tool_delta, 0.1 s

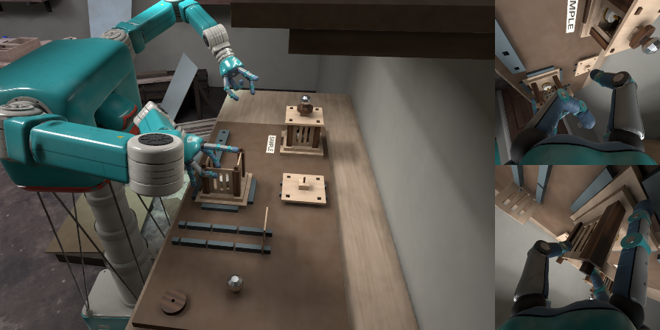R -94 542 717, 70 71 -7, 12 -3 99, 27, tips 0 -20 123, 91 0 113, 0 20 123, -92 0 112. L -16 453 1019, 44 72 -53, 77 0 64, 54, tips 0 33 124, -17 0 79, 0 -33 124, -94 0 111. Camera 671, -1 59 81, 100 1 0

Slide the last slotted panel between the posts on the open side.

R495499486500500500501t500500500i503500497m500500500r496500497 L500500500500500500499t500500500i500500500m500500500r497500497
